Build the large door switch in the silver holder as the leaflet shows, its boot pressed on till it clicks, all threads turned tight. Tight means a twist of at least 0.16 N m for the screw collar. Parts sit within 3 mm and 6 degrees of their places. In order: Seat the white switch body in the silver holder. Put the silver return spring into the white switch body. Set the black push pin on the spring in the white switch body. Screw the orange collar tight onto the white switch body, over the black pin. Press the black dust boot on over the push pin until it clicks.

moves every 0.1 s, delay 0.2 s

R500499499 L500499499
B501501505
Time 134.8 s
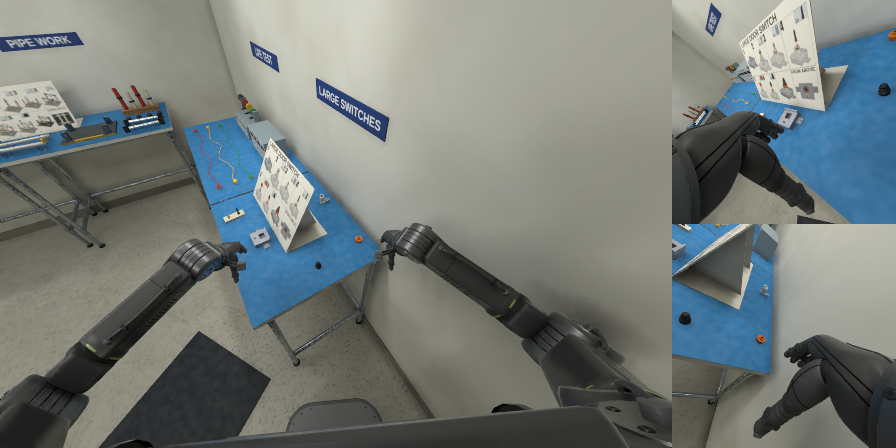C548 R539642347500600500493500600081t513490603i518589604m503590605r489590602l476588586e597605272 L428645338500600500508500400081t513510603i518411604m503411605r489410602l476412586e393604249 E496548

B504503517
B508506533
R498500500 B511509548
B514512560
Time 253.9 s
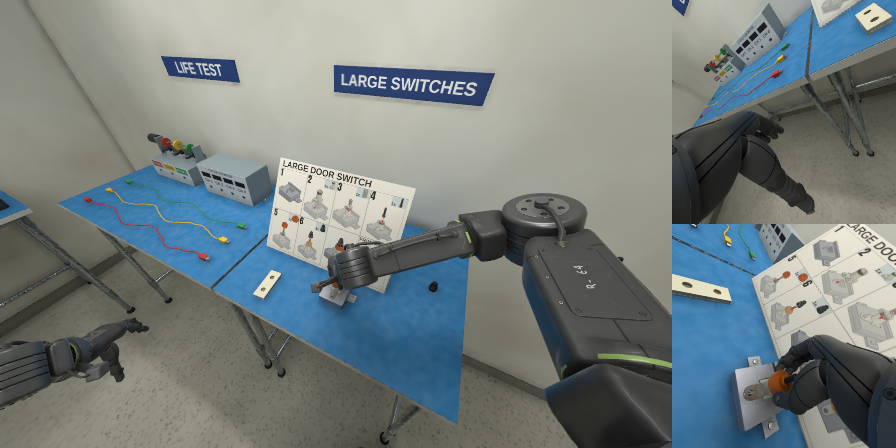C541 R500628338500600500475500597022t506522604i521555605m505558605r492534548l482534544e576560310 L387633297500600500517499402081t513510603i518411604m503410605r489410602l476412586e370545216 E490540

Rt502505499i499498499m499497499
R500500499t499499500i499501500m499501500
R500498499t500499500i500502500m500501500
R500489498t500498500i499502500m500502500e505490499
R501479497t501498500i500502500m500502500e506484497
R505466492t502493500i500506500m500506500r500500502l500500501e513476494
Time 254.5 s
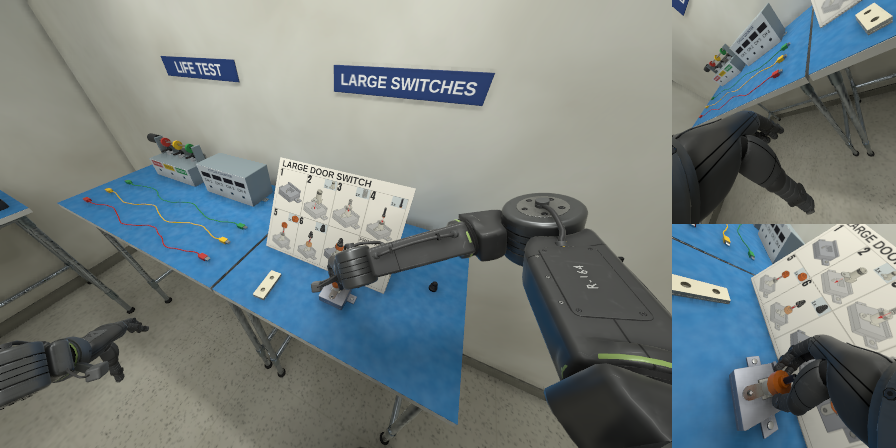C541 R500628338500600500475500597026t506520604i521557605m505560606r492535548l482534544e576559310 L387633297500600499517499402081t513510603i518411604m503410605r489410602l476412586e369544215 E490540

R514460487t504491500i499509500m500508499r500500503l500500503
R531462484t505493500m500505499r500499503l500499503
R547471483m500502500l501498503
R560482486t503500500r499500502l500498503
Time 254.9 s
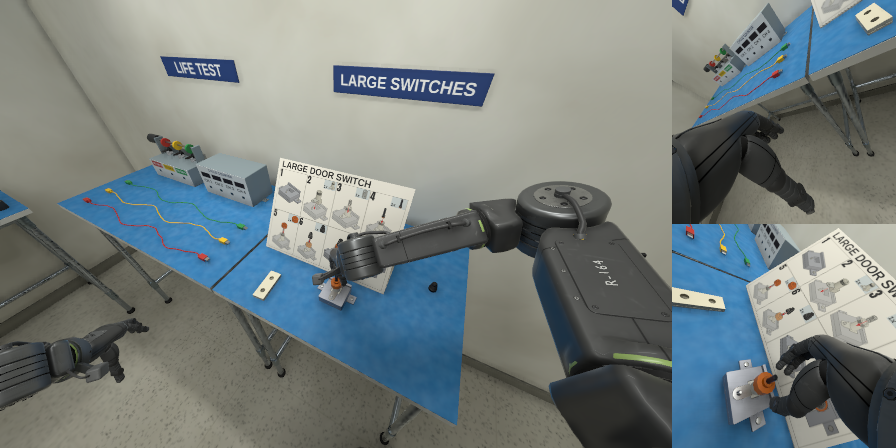C541 R502618336500600500475500597037t508514604i521563605m505565605r492534550l482534545e579553308 L387634297500600499517499402081t513510603i518411604m503410605r489410602l476412586e369545215 E490540

R566491490r499500502
R568500495t501500501
R568505499499499499500r500500502l500500501
R566511502
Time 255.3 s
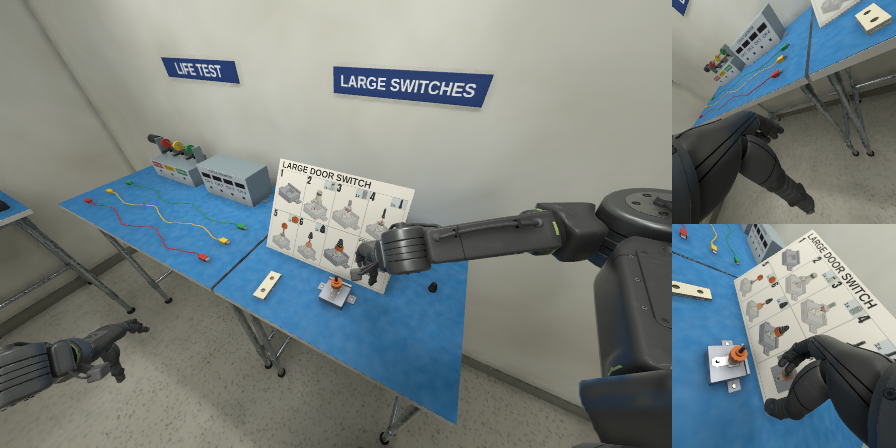C541 R520610332499600501475499597044t512511604i520567605m505567605r492534553l482532548e599551296 L387634297500600499517499402081t513510603i518411604m503410605r489410602l476412586e369545215 E490540

R565516505r500500502
R563522508l501501501
R560527511
R552530513
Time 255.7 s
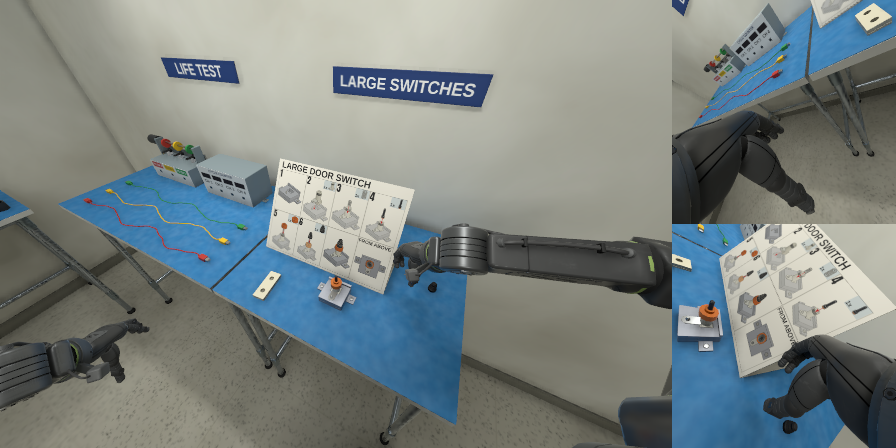C541 R544613333500600500474500597044t512511605i520567605m505567605r492534554l482532549e616555275 L387634297500600499517499402081t513510603i518411604m503410605r489410602l476412586e369545215 E490540

R541530513
R527526511
R517521508
R508514505
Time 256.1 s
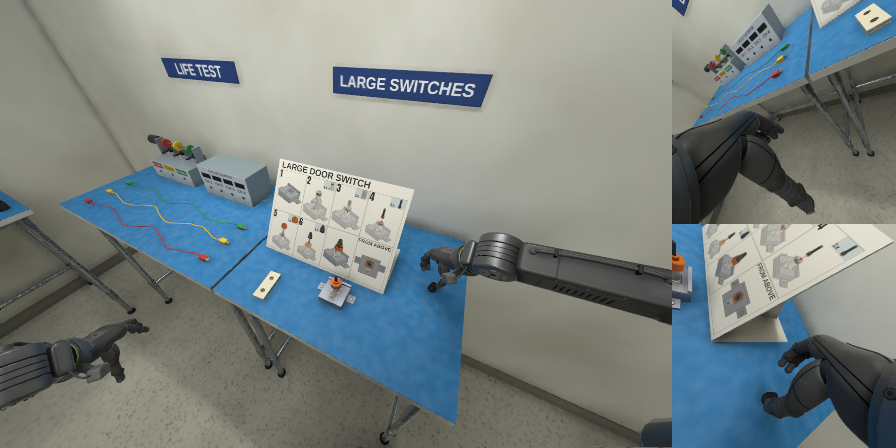C541 R563622338500600499474500597044t512511605i520567605m505567605r491534555l482533550e621559263 L386634297500600500517499402081t513510603i518411604m503410605r489410602l476412586e369546216 E490540

R503509502
hold
R499502499
hold
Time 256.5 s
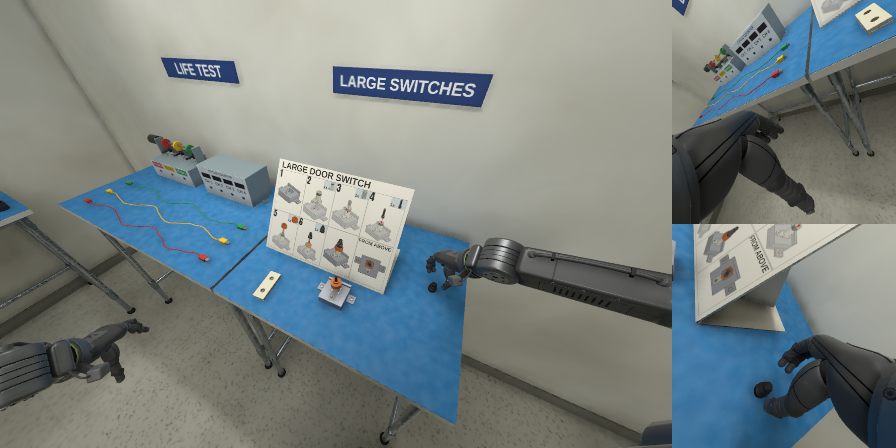C541 R568628341500600500474500597044t512511605i520567605m505567605r491534555l482533550e621560263 L386634297500600499517499402081t513510603i518411604m503410605r489410602l476412586e369546215 E490540

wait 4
R498501498
hold
hold
R499511498t500505500i500495500m500495500
R499521499
R500526499t500505500i500495500m500495500
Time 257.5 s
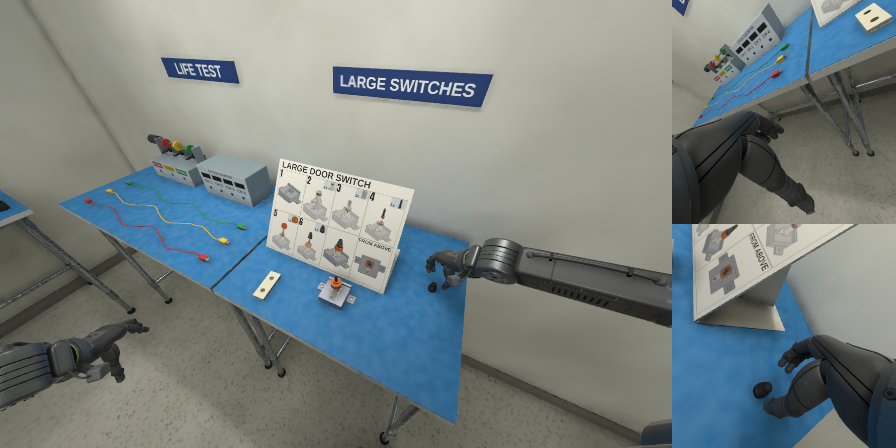C541 R568628341500600500474500597044t512511605i520567605m505567605r491534555l482533550e621560264 L386634297500600499517499402081t513510603i518411604m503410605r489410602l476412586e369546215 E490540

R499523499t500505500i500495500m500495500
R499517498t500505500i500496500m500495500
R499511497t500505500i500496500m500495500
R498506497t500505500i500496500m500495500 L498500495
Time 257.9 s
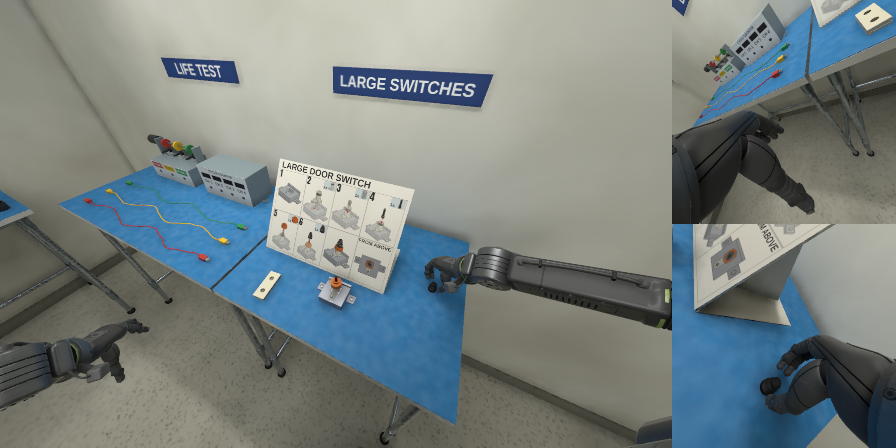C541 R568635342500600500474500597033t512516605i520561605m505561605r491534555l482533550e620561266 L387634297500600499517499402081t513510603i518411604m503410605r489410602l476412586e369546215 E490540

Rt500506500i500496501m500495500
Rt500506500i500496501m500495500
Rt500506500i500495500m500494500
Rt500506500i500493500m500494500
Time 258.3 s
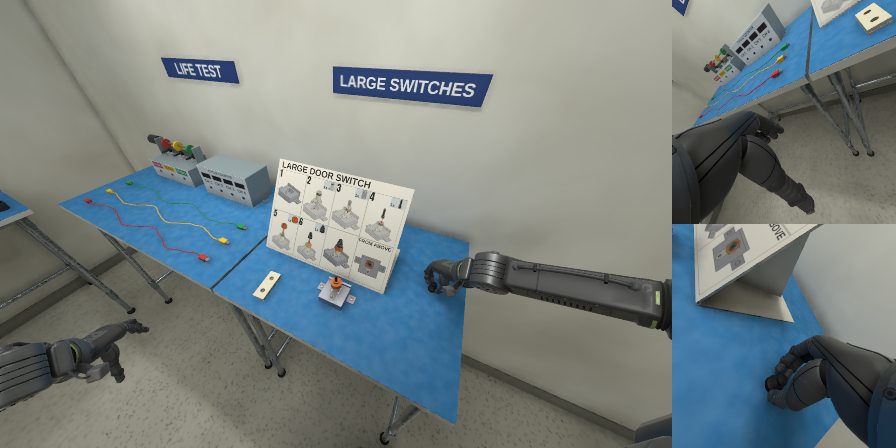C541 R568638342500600500474500597021t513522605i520556605m505555606r491534555l482533550e619561267 L386634297500600499517499402081t513510603i518411604m503410605r489410602l476412586e369545215 E490540

R498500498t500506499i500493499m500494499
R498495496500499500500t500503499i500498499m500498499
R496488494t501511497i499496498m500496498r500500499l500500499
R491477490500497500500t502517494i498494498m500494497r500500497l500500498
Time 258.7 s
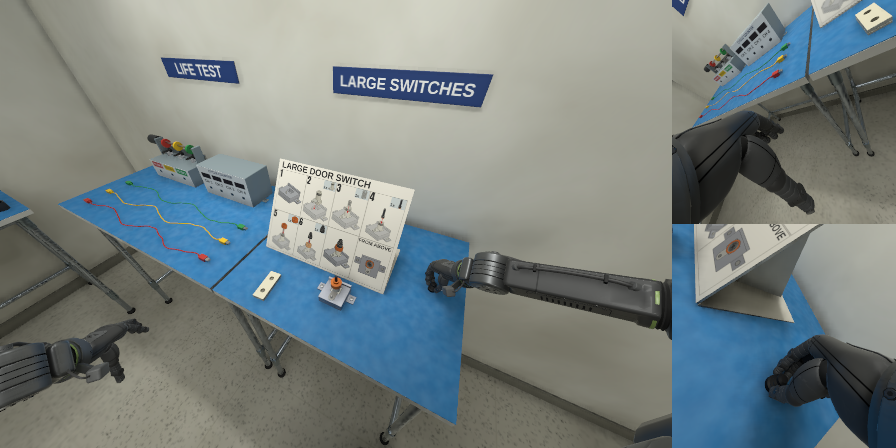C541 R568638342500600500474500597012t512526606i520551606m505550606r491534555l482533550e619561267 L386634297500600499517499402081t513510603i518411604m503410605r489410602l476412586e369545215 E490540

R483468486500495500500t502521492i498491497m499491496
R470463483500493500500l501500498
R458462482500492500500t501518493i498490496m499490495r500500498l501500498
R447466483500492500500i498489496r500500498e491490523 Le500503503
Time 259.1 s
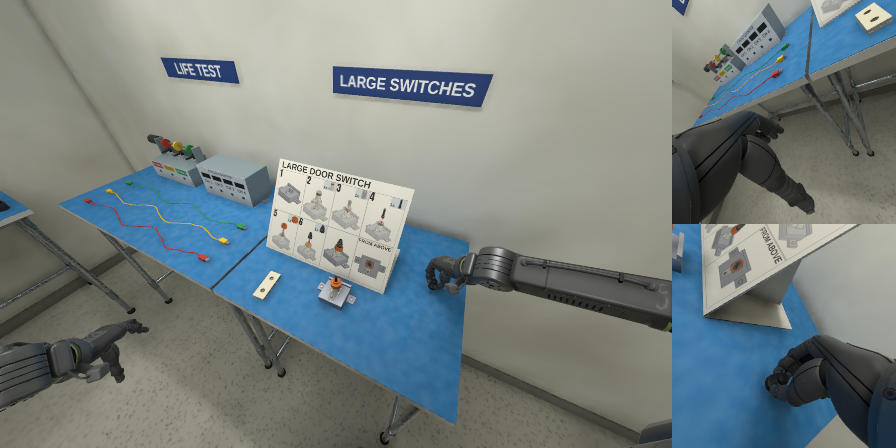C541 R566631339500600500472500596010t513529605i520551606m505550606r492534553l482533548e621560264 L386634297500600499517499402081t513510603i518411604m503410605r489410602l476412586e369545215 E490540

R441471486500492500500r500500498l500500498e485488534
R437477490500492499500e479485544
R435482492500492500500r500500498l500500498e473484548
R433487494500492500500
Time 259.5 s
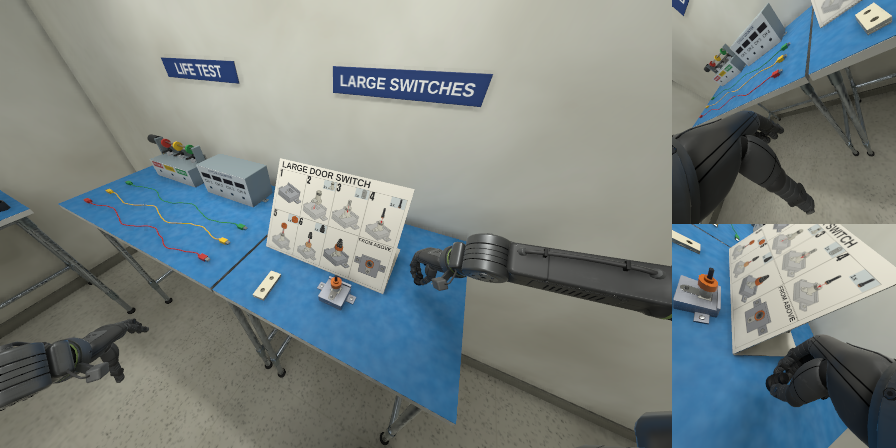C541 R550618334500600500463499593009t513529604i520551606m504549605r492534551l483533546e619557269 L386634297500600499517499402081t513510603i518411604m503410605r489410602l476412586e369545216 E490540

R432492497500491500500
R432497500500491500500r500501498l500501499
R433501503499492500500e451492546
R439504506500493501500e453495538
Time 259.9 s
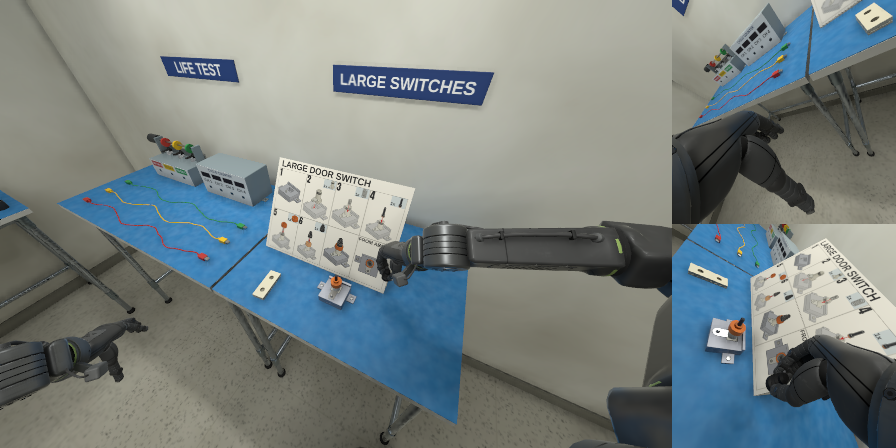C541 R527612333500600501454500589009t513529604i520551606m504549605r492533549l482533545e607551287 L386633297500600499517499402081t513510603i518411604m503410605r489410602l476412586e369544215 E490540

R448508509500493501500
R462509509r500501499l500501499
R475509509500496501500
R486507506
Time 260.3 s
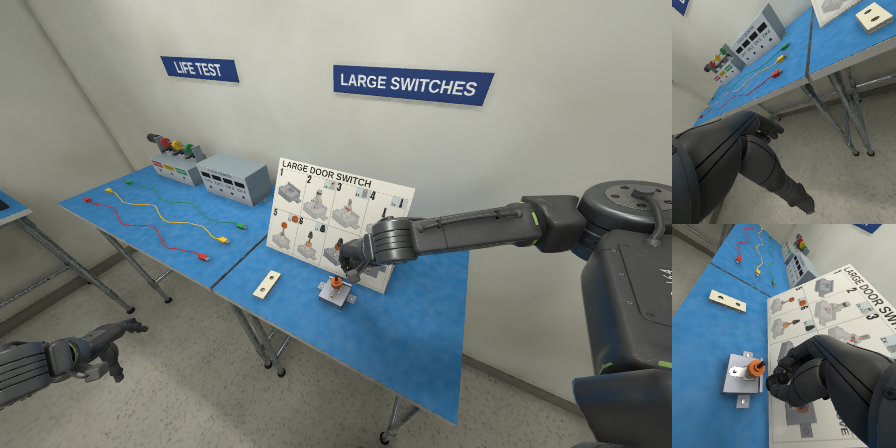C541 R506613335501600500446501584009t513529604i520551606m504549605r492534548l482534544e590550302 L387633297500600499517499402081t513510603i518411604m503410605r489410602l476412586e369545215 E490540

R492505503
R496503501
R498502500501500500500
hold
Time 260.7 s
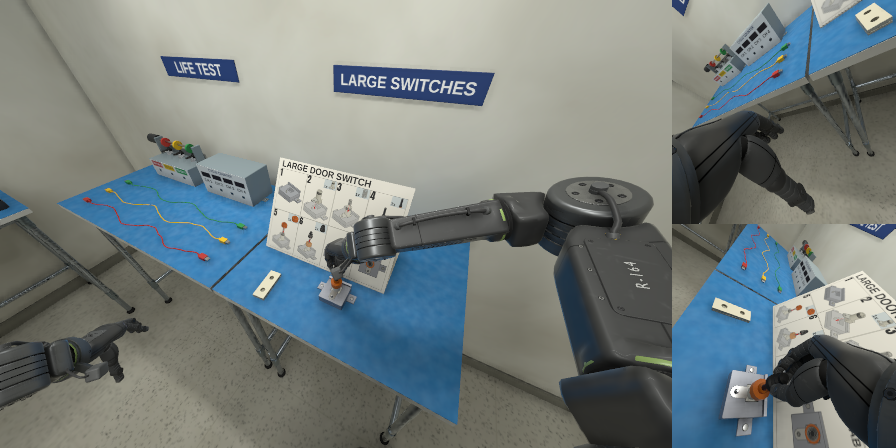C541 R500615338500600499443500582009t513529604i520551606m504549605r492535547l482535543e584551306 L387633297500600499517499402081t513510603i518411604m503410605r489410602l476412586e369545215 E490540

hold
hold
hold
hold
R500501497t500517493r499501500
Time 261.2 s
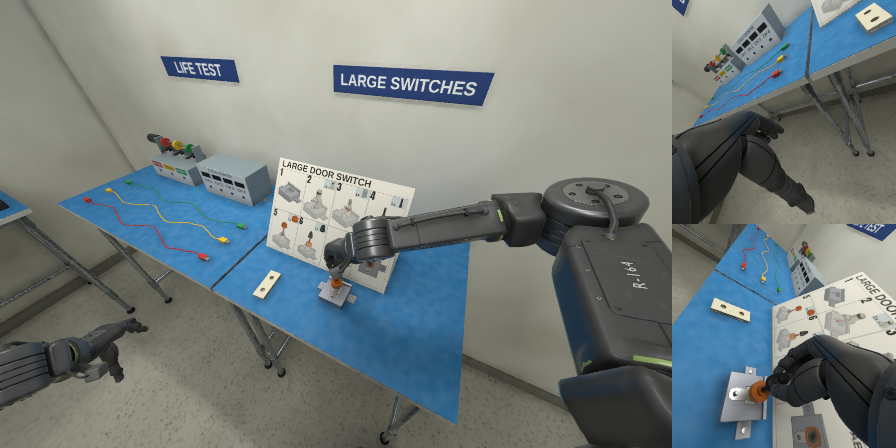C541 R499615338499600500443500582009t513529604i520551606m504549605r492535547l482535543e584551306 L387633297500600499517499402081t513510603i518411604m503410605r489410602l476412586e369545215 E490540

hold
hold
hold
hold
R499503498501500499500
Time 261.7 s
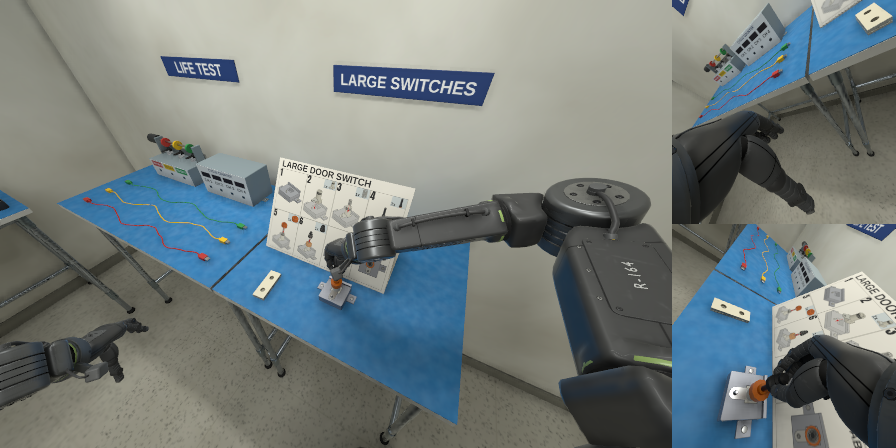C541 R500615338499600500443500582009t512529604i520551605m504549605r491536547l482535543e584551306 L387633297500600499517499402081t513510603i518411604m503410605r489410602l476412586e369545215 E490540

R499505498503500500500
R499507497504500500500
R499508496504500500500
R499508497
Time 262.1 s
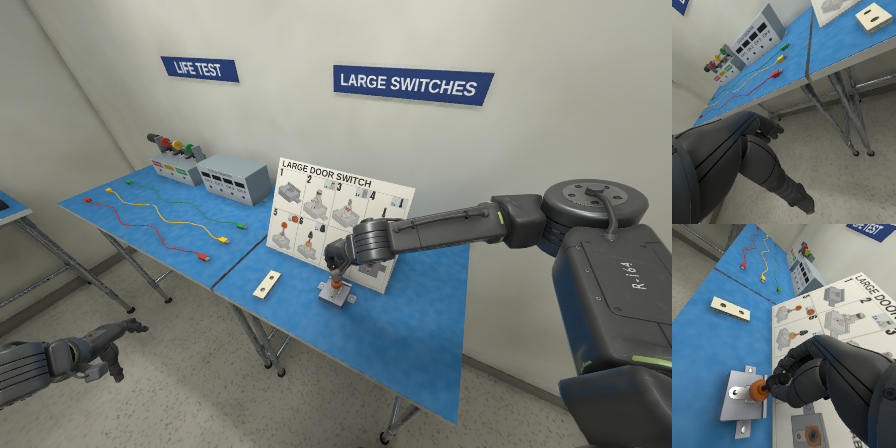C541 R500616338500600502443498582009t512529604i520551605m504549605r491536547l482535543e584552306 L387633297500600499517499402081t513510603i518411604m503410605r489410602l476412586e369545215 E490540

R499508498
R499508498
R499508498
R499508498
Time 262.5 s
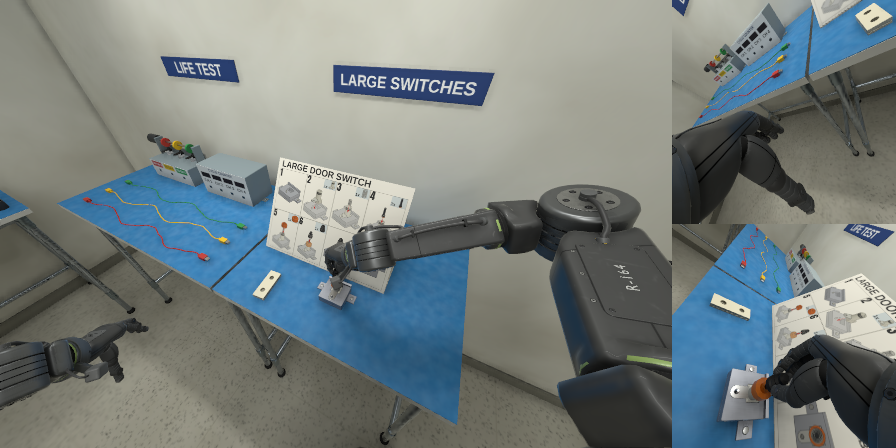C541 R500619338500600505443496582009t512529604i520551605m504549605r491536547l482535543e584554306 L387633297500600499517499402081t513510603i518411604m503410605r489410602l476412586e369545215 E490540

R499508498
R499508498
R499507498
R499506498
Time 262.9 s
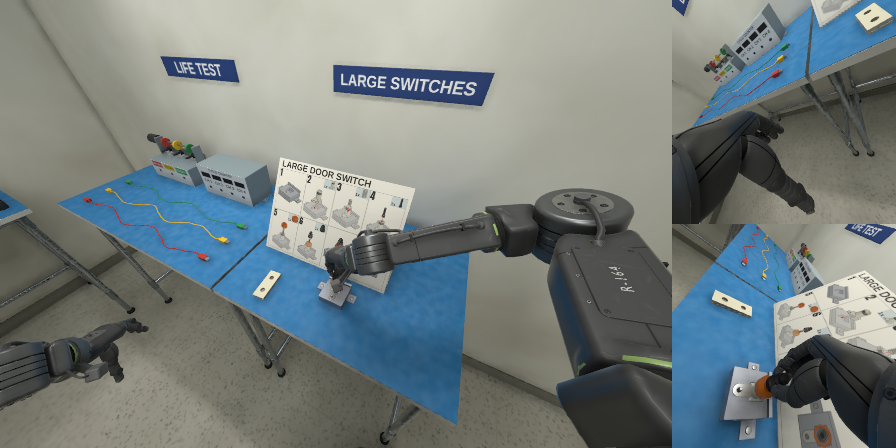C541 R500621338500600505443496582009t512529604i520551605m504549605r491536547l482535543e584556306 L387633297500600499517499402081t513510603i518411604m503410605r489410602l476412586e369545215 E490540

R499506498t502517494
hold
R499503498
R499502498500500500500
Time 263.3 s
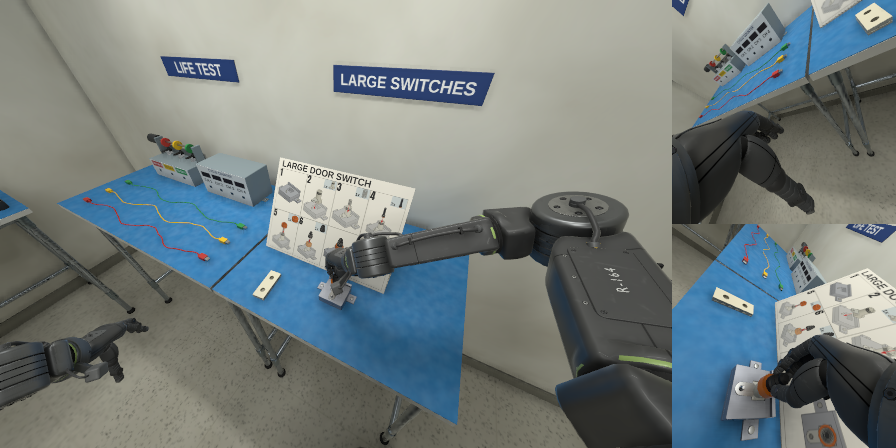C541 R500623338500600505443496582009t512529604i520551605m504549605r491536547l482535543e584557306 L387633297500600499517499402081t513510603i518411604m503410605r489410602l476412586e369545215 E490540

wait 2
R499503498t503521492i498488496m500489495
R499504498t503525489i497486494m500488493
R499506498m500487493
R499508498t504526489
R499510498e501500500
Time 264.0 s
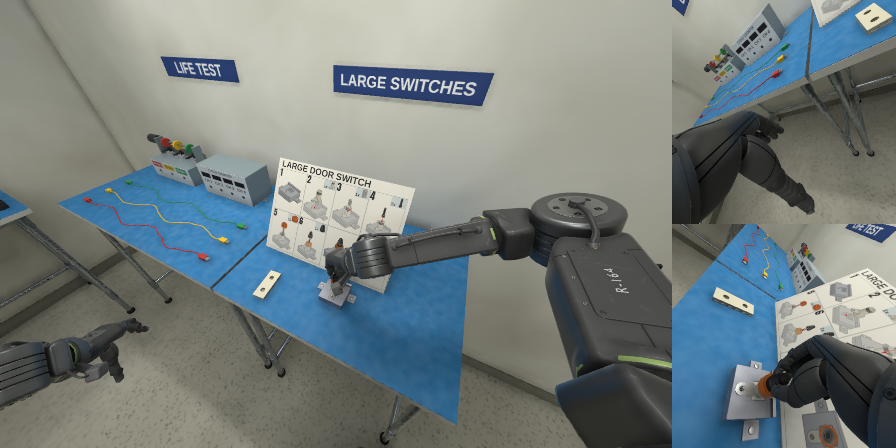C541 R500623338499600505443495582009t512529604i519550605m504549605r491536547l482535543e584557306 L387633297500600500517499402081t513510603i518411604m503410605r489410602l476412586e369545215 E490540

R500511498
R500513498
R500514498
R500515498
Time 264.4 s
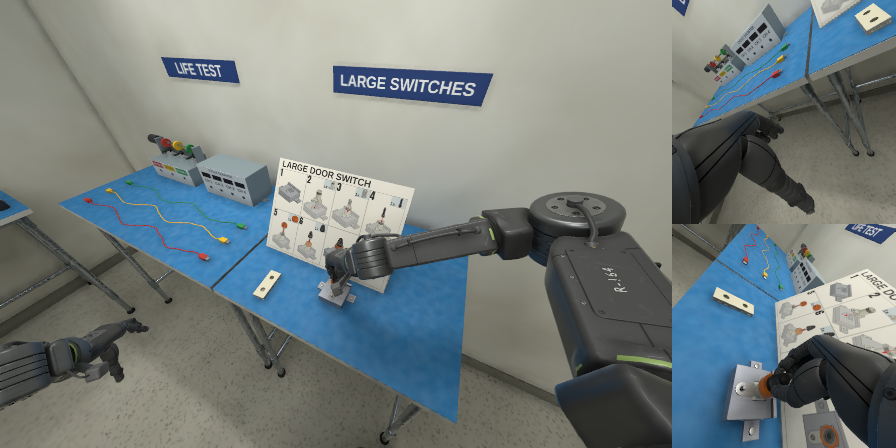C541 R499624339499600506443495582009t512529604i519550605m504549604r491536547l482535543e583557307 L387633297500600500517500402081t513510603i518411604m503410605r489410602l476412586e369545216 E490540

Rt504527488i499487495m500488495
R500515498
hold
R500515498
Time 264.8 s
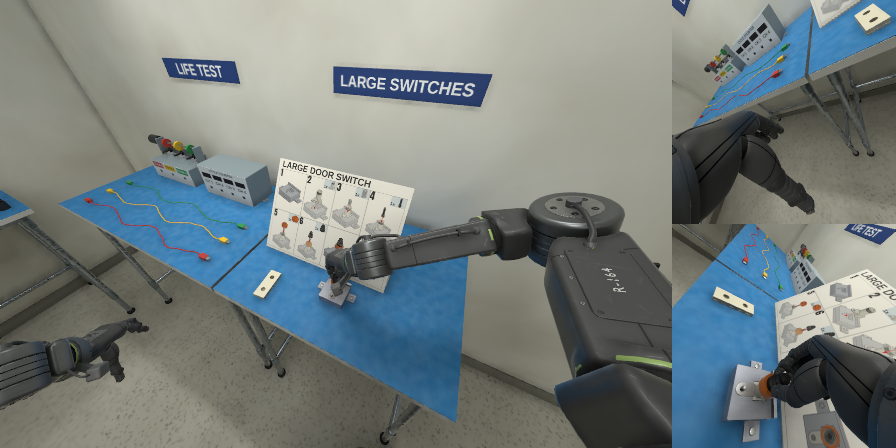C541 R499624339499600506443494582008t512529604i519550605m503549604r491536547l482535543e583558308 L387633298500600500517500402081t513510603i518411604m503410605r489410602l476412586e369545217 E490540

hold
R500514498t503519493i498491497m501491497
R500507498t501506498i500497499m501497499
R500502498t500499500i500501500m500501500
R500500498t500499500i500502500
R500498498t500498500i500502500m499502500
R499490497t500498500i500502500m499503500
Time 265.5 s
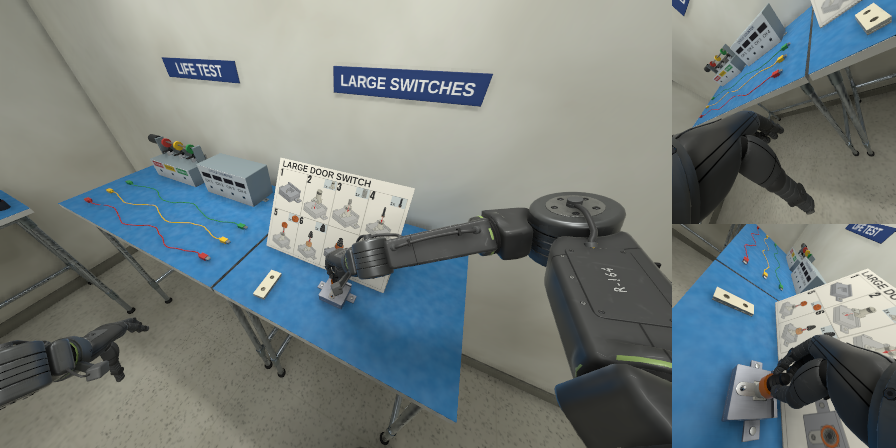C541 R500624339499600505443495582010t512528604i520550605m504549604r491536547l482535543e583557307 L387633298500600500517500402081t513510603i518411604m503410605r489410602l476412586e369545216 E490540

R499479496t500493500i500506500m500507500r500500501l500500501
R501465495t501488500i500512500m501513501l501498502
R506457493t501485500i500516500m502517501r500498505l501498505e517473489
R516453488t501485500i500516500m502516501r500499503l500499502e525471482
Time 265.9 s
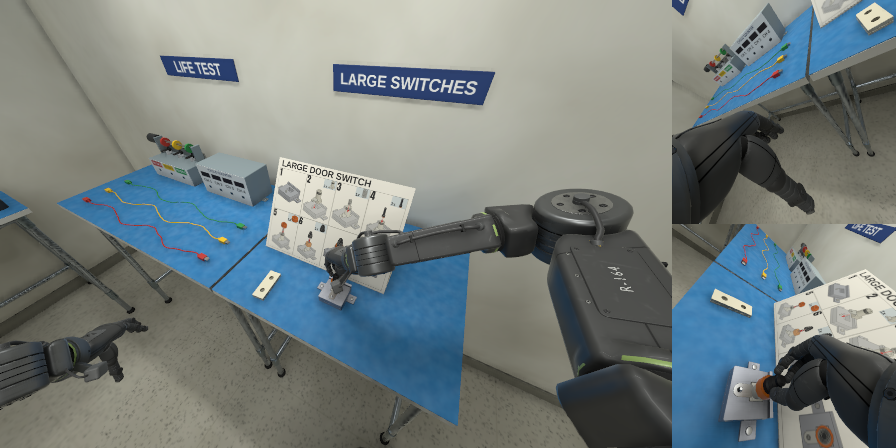C541 R500620337499600505443496582017t511524604i520554605m502553604r491536547l481535543e584555306 L387633297500600499517499402081t513510603i518411604m503410605r489410602l476412586e369544215 E490540

R525456483i500510500r501498504l500500502e534475475
R531466479r501499503l500500501e537485471
R532478479e537494470
R527490482r500500502l500500501e531501474
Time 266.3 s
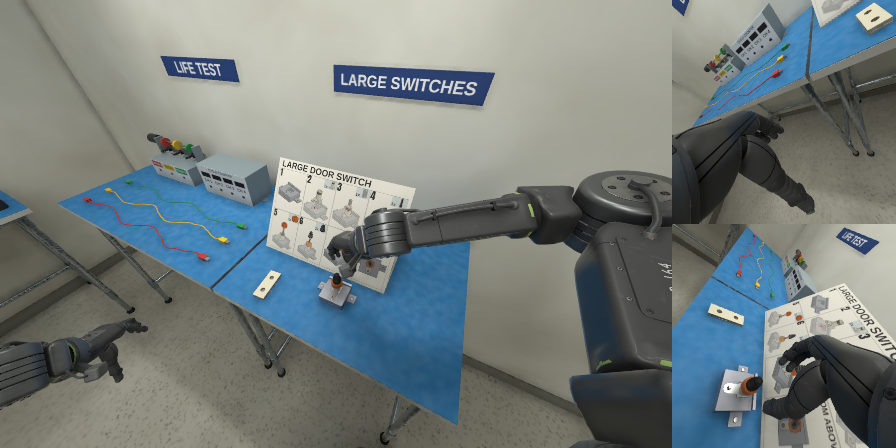C541 R505604335499600505443495582052t512508604i520572605m505571605r491534551l482533546e591546301 L387633297500600499517499402081t513510603i518411604m503410605r489410602l476412586e369544215 E490540

R520498487r499500502l500500503e524503479
R511502491
R505503494l500500501
Rl501500501
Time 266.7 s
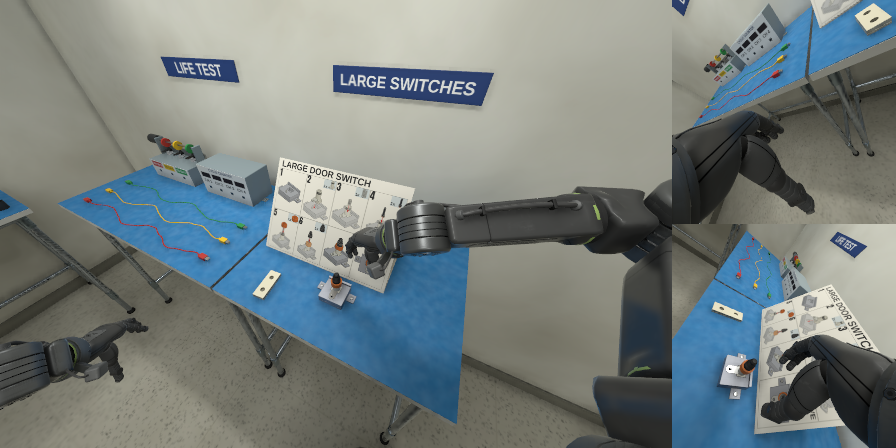C541 R515598329499600505443495582055t513506604i520573605m505573605r492533554l482533548e601544293 L387633297500600499517499402081t513510603i518411604m503410605r489410602l476412586e369544216 E490540

R500502497
hold
R499502498
hold
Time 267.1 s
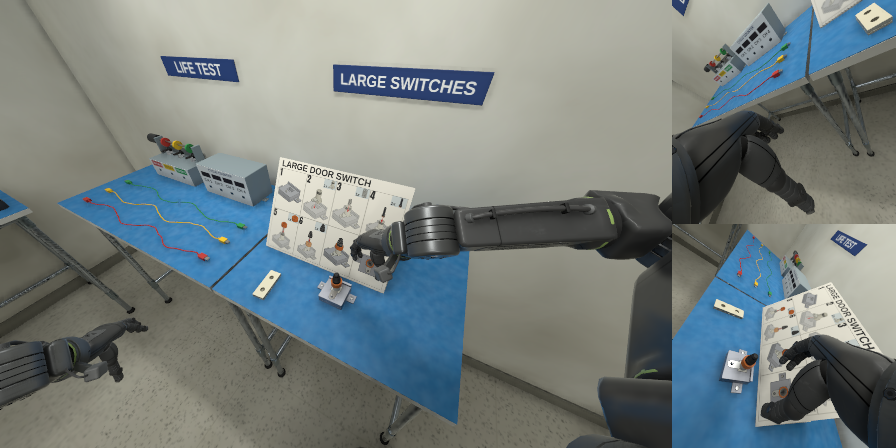C541 R517599328499600505443496582055t513505604i520573605m505573605r491533556l482533550e602545291 L387633297500600499517499402081t513510603i518411604m503410605r489410602l476412586e369544215 E490540

hold
hold
R498501498
R497501498
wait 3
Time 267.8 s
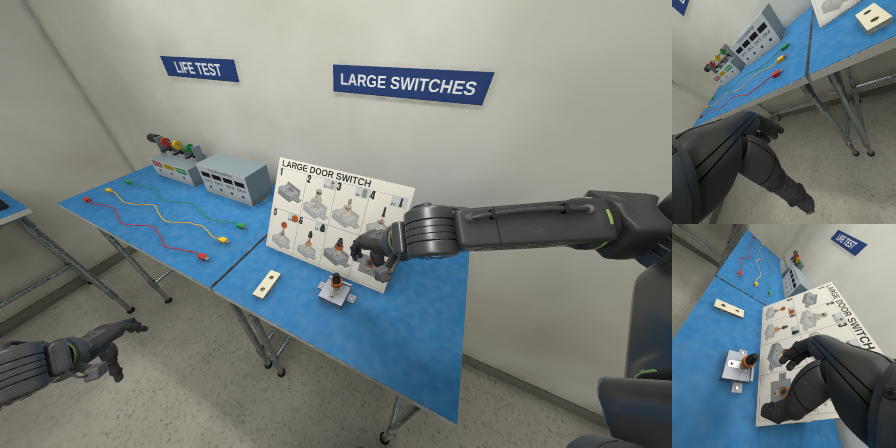C541 R516599328499600505443496582055t513505604i520573605m505573605r491533556l482533550e602545291 L387633297500600499517499402081t513510603i518411604m503410605r489410602l476412586e369544215 E490540

hold
hold
hold
hold
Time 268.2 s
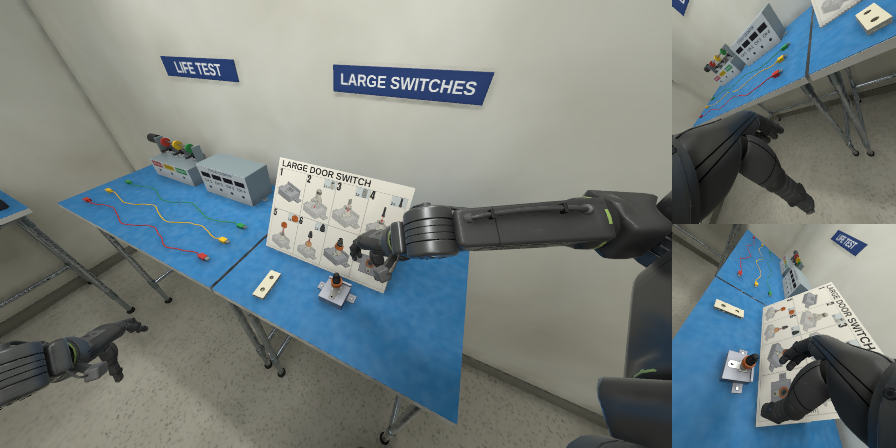C541 R516599328499600505443496582055t513505604i520573605m505573605r491533556l482533550e602545292 L387633297500600499517499402081t513510603i518411604m503410605r489410602l476412586e369544215 E490540

hold
hold
hold
hold
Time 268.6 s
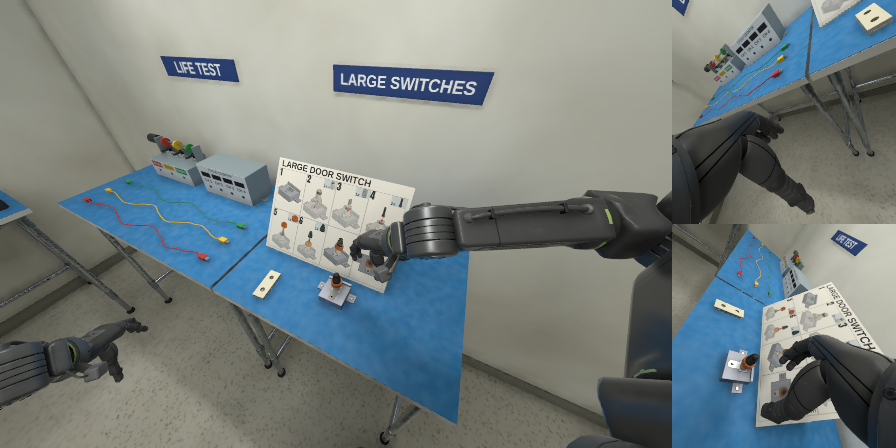C541 R516599328499600505443496582055t513505604i520573605m505573605r491533556l482533550e602545292 L387633297500600499517499402081t513510603i518411604m503410605r489410602l476412586e369544215 E490540

done
